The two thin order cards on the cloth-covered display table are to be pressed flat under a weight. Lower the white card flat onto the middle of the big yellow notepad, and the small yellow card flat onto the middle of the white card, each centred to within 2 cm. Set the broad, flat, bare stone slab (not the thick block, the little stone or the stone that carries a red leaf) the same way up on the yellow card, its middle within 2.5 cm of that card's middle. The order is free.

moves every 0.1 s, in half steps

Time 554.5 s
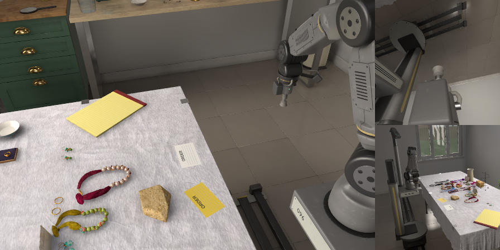C538 R577655476502600502484499599040e587555405

hold
R486504499504496502500
R462512496508490504500
R436520496514482507500
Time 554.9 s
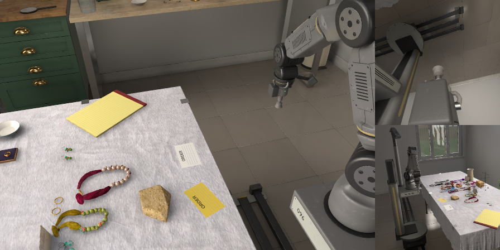C538 R571657475500600506478494597040e586555404

R416528495521476511500
R405532491523474513500
R401534492523476515500
R401536492521476513500
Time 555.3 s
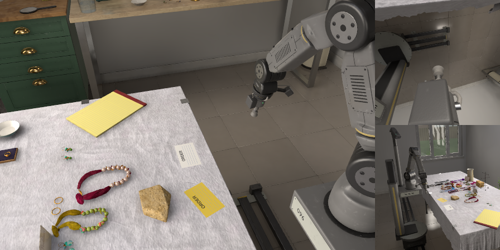C538 R550664474488597522462475589040e582556404

R401538494515476511500
R401540494509478510500
R403542493504480506500
R405542493504480502500
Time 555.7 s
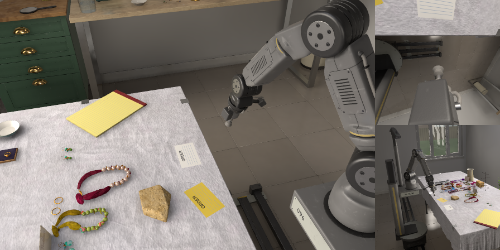C538 R531672472479595525450468581040e572561409

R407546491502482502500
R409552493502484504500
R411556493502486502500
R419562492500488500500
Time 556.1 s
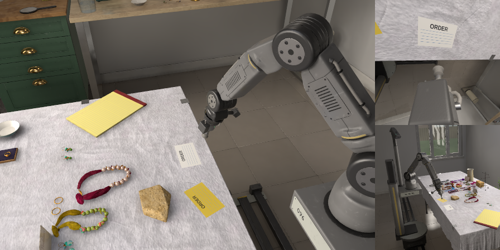C538 R508685470475594523440467573040e560572414

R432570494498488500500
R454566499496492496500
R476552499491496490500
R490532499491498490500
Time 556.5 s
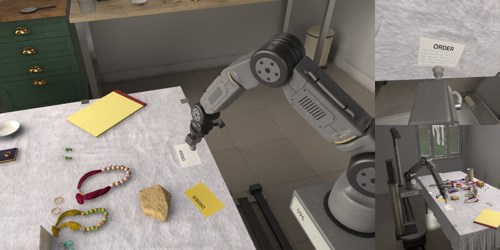C538 R499698470479596517435473571040e549584419

Re486512495
hold
hold
R502500502
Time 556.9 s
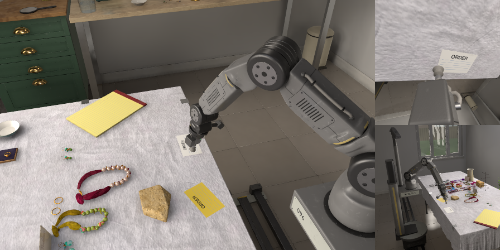C538 R499699470480597516434474571040e547586418

R501500516500502500500
R502500532500506500500
R503500546500508500500
R503500552500508500500
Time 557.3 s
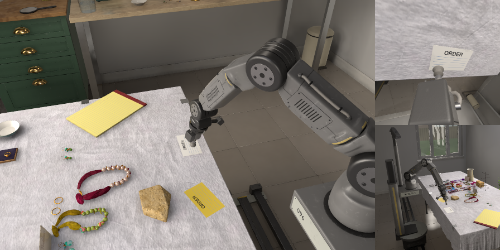C538 R500699478481597517438475574040e547588421

R505500546500508500500
R504498534
R501500518
hold
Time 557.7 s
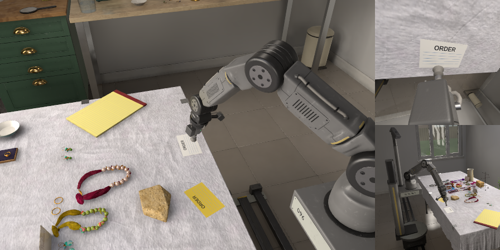C538 R500699484481597517440475576040e548591425

hold
hold
R500520504498502496460
R498540508494502494500
R498548506491500490500
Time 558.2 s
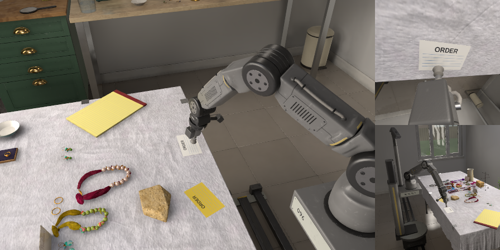C538 R500702484483597516440477576040e546595426

R500542502489500489500
R498530500491500490500
R500518502494500492500
hold
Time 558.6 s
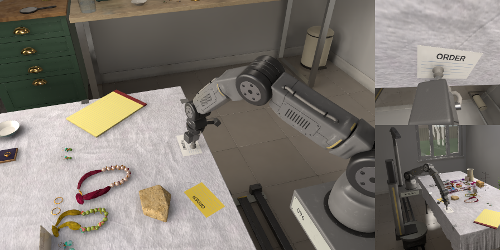C538 R500710485491599509438487578040e543603428

hold
hold
hold
hold
hold
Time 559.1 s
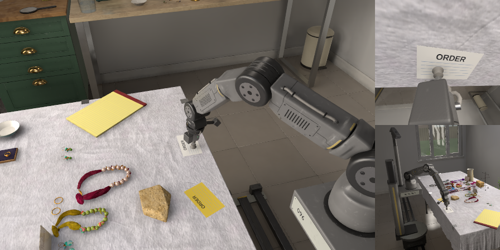C538 R500710485492599509438488578000e543604428

R500490500
R498476498500500502500
R486452493509498510500
R471434486515494517500
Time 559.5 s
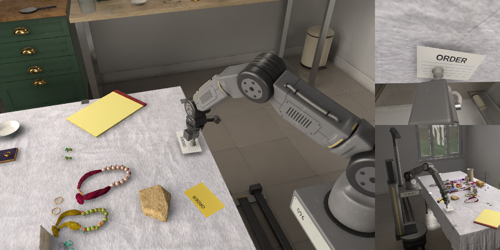C538 R499705484488599511438484577000e544598426

R450432473517490519500
R430442462517486519500
R413462455515484515500
R409480451509484512500
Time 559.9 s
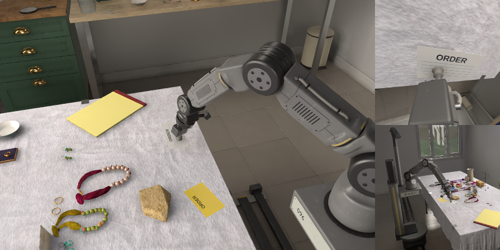C538 R484692477473594521434466568000e544590418

R409498451502484506500
R415508455498484498500e462542474
R434516466493488490500
R459518476491492486500
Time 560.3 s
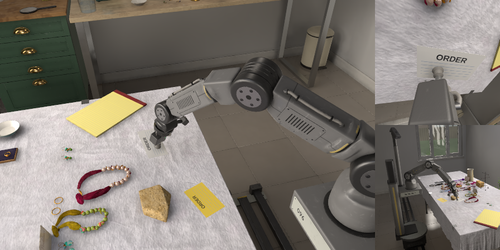C538 R467693467471594518428467560000e537598413

R481512489493496490500
hold
hold
hold
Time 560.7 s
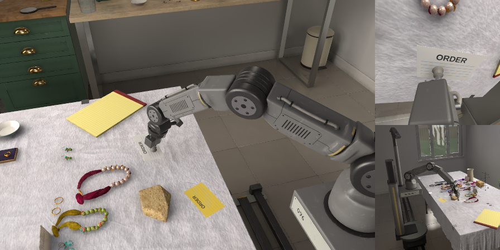C538 R463695465476596514424473560000e535602413

hold
hold
B500496501
B500490504
B500482506
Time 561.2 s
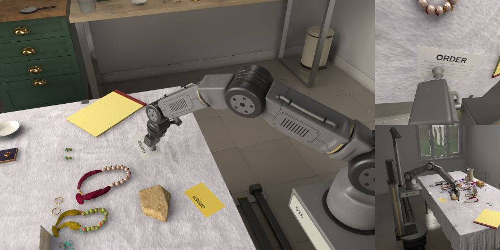C538 R463695466476596514424473559000e534602415

B500475509
B500468511
B499462513
B498456515
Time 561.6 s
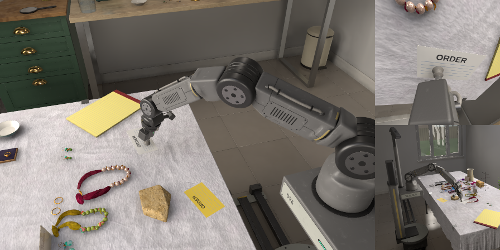C538 R456695476476596513422473556000e530602425

B498450517
B498445519
B497441521
B495438522
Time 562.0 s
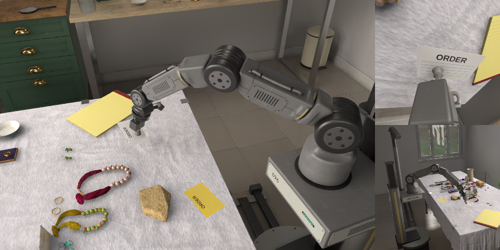C538 R445695490475596511419473551000e523602444

B493436522
B492433523
B492432524
B490431524
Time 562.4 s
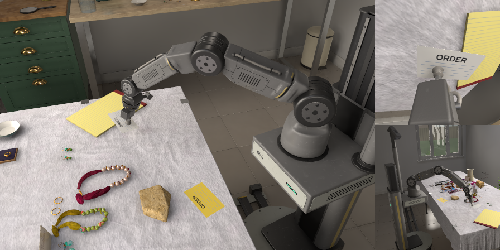C538 R433695508474596509415473545000e514602466

B488432524
B487433524
B486435523
B486438522
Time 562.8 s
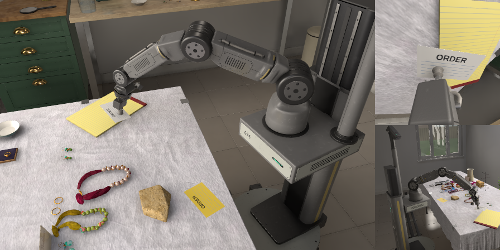C538 R422695525474596507412473539000e506602490

B486441521
B485445520
B486450518
B487456516
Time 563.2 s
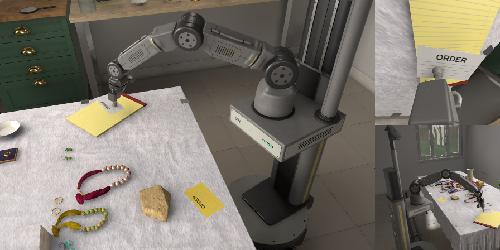C538 R414695538473596506410473534000e499602509

B487462514
B490467512
B492474510
B493481507
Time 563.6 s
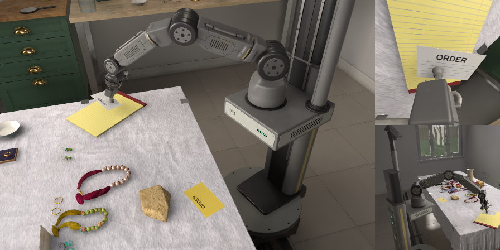C538 R409695546473596505409473530000e495602521

B495487504
B497494502
hold
hold
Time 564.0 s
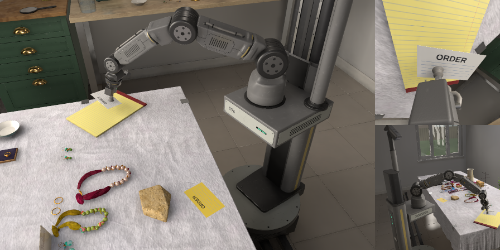C538 R409695548473596505408473530000e494602524

hold
hold
hold
R500518498500500492500
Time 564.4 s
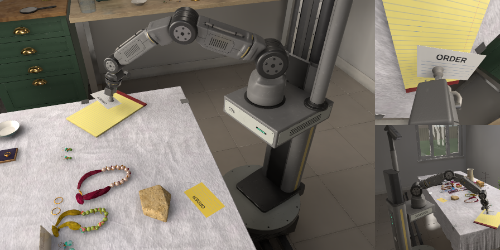C538 R409695547474596504408474530000e494602523

R498536498497500482500
R496548498495500478500
R498550500497500476500
R500540498497498482500
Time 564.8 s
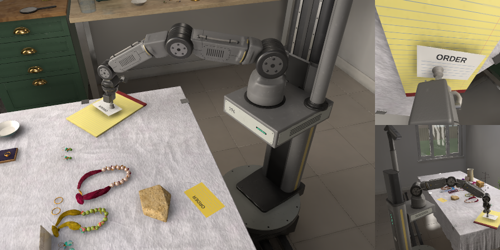C538 R408704547489599502405489530000e490617525

R500526498497500488500
R502514500497500490500
R500510500497500490530
hold
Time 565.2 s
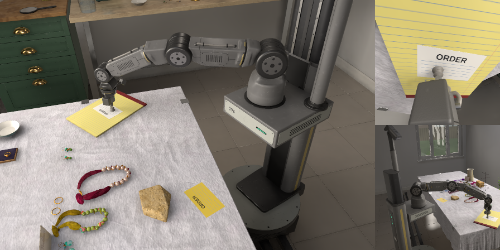C538 R408708547498600500405498530000e489627528

R500502500500500498500
hold
R500502500
hold
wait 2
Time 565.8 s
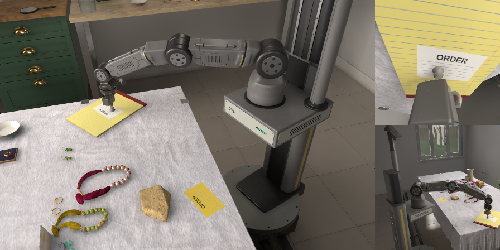C538 R408708547498600500405498530040e489628528

R504480496500500506500
R511460485503498512500
R528450466503494518500
R543448449503492522500
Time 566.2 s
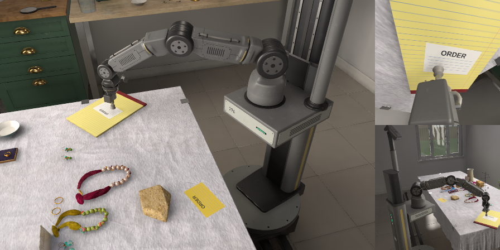C538 R411701543490599501405490528040e491611523

R554452435503490526500
R564464426503488526500
R570474422503486522500
R572480420501484520500
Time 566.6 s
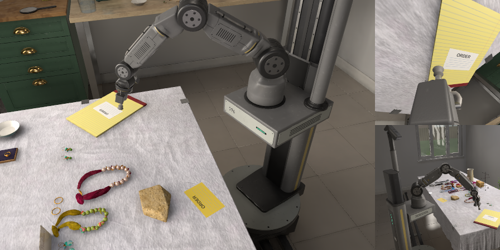C538 R425692527470595502406470519040e503586515

R572484418501484512500
R572486420500484502500
R570490418500482496500
R570492418500482496500
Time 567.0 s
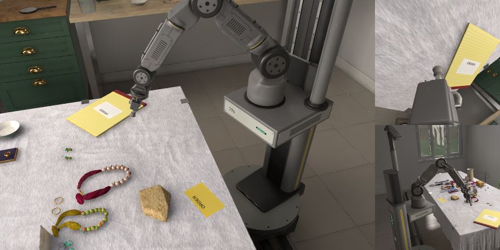C538 R441689509465594498406466506040e513574509

R570494418500480496500
R570496418500478496500
R570498418500478498500
R570500418500476498500
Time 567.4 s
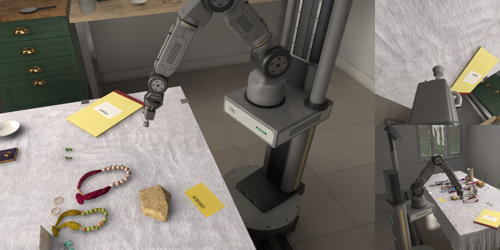C538 R456688490468594492406467491040e520568503

R570500418500474498500
R568502418500474498500
R569504416502474498500
R570504418502474498500
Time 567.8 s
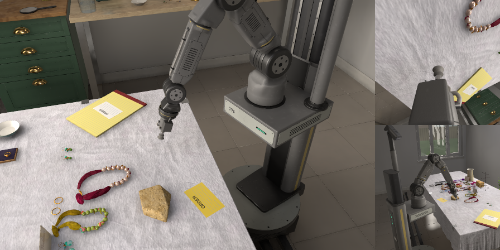C538 R470688474471595487409468475040e527566495

R570504418500472498500
R570508418500472498500
R568510418500472500500
R568510418500470500500
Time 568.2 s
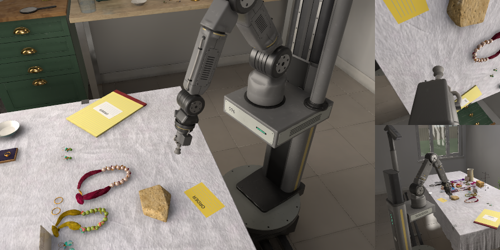C538 R488690453475595481417469453040e533565487

R570512418500470500500
R570516418498472500500
R568522422500472498500
R562526426502474498500
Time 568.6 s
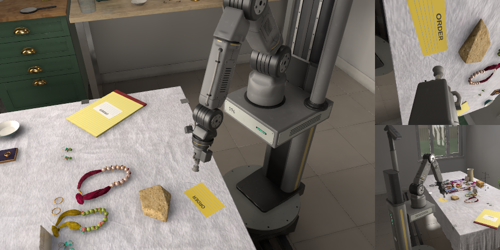C538 R503693436480595476430470436040e538568477

R549528441504480496500
R530526464506488494500e512524461
R513518483506494496500e509516475
hold
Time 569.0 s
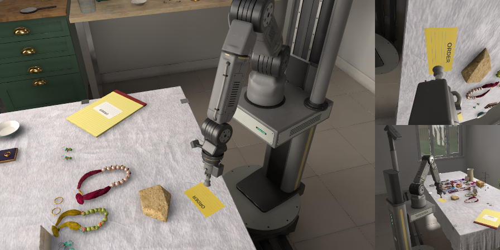C538 R511699426486597479436474427040e541573469

hold
hold
R502522500502500498460
R502542498506500496500
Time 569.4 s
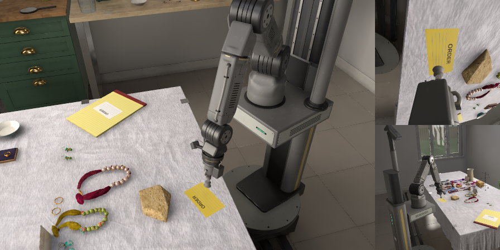C538 R511701426486597479436475427040e540574468

R500548498512500493500
R500542500514500491500
R500530500512500491500
R500518500508500496500
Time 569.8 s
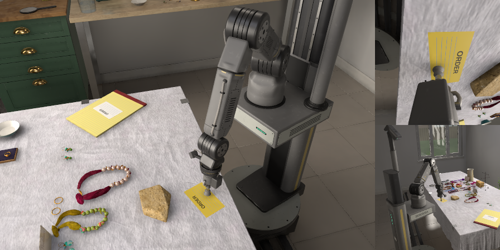C538 R511710426492599488435486425000e538582462

R502508500504500498500
hold
hold
R500496502
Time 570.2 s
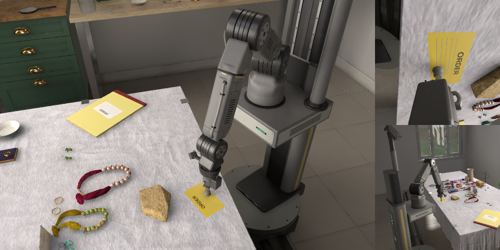C538 R511710426493599490435488425000e538582461

R498482506498502502500
R485460519490506507500
R472444532483510513500
R457442551481516515500
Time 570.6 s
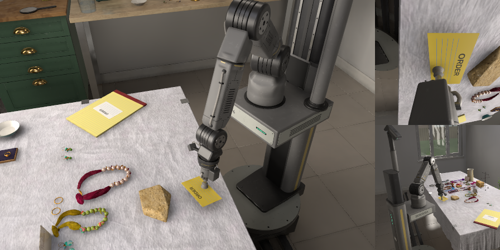C538 R508702430488598483432479429000e538575468

R446448565483522513500
R436460574488526509500
R434468578496528502500
R434476578500528500500
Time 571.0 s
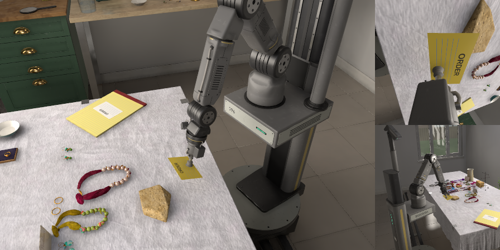C538 R496693444478595478424469443000e534567483

R432480580502528500500
R432484580502528500500
R432486580500528500500
R432490580500528502500
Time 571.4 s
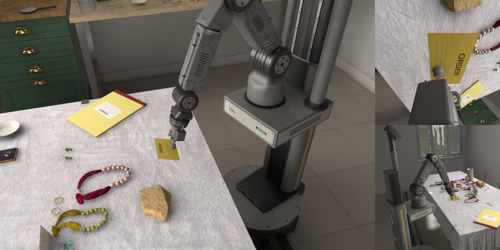C538 R481689461474595483413469461000e530565492

R432492580500528502500
R432494580500526502500e475506525
R430496580500524502500e475510523
R432498580500524502500
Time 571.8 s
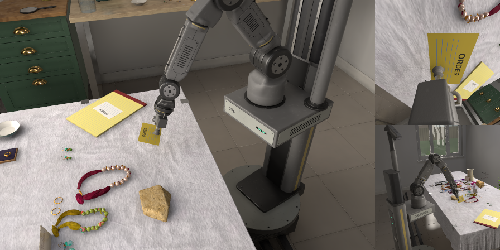C538 R464687482470595490407468482000e524567499

R432498580500524502500
R432500582500524502500
R432502582500522502500
R432504580500520502500
